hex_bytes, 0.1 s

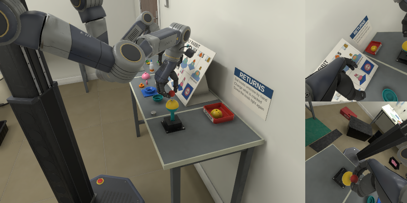R 50 436 769, 28 95 12, -87 31 -39, 19, tips 15 30 123, 23 65 125, 6 63 125, -10 43 56, -22 42 51. L 59 405 1010, 0 100 0, -99 0 16, 74, tips 15 -2 124, 24 -91 125, 7 -91 125, -10 -40 66, -21 -39 59. Base. Camera 613, -3 53 85, 100 7 0

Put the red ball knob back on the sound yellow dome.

80280580C800800800F4C80180E7FE8008008008008008008008008008008008008038057FE80180F7FD3A6800800800800800800800800800800800800800800800800800800
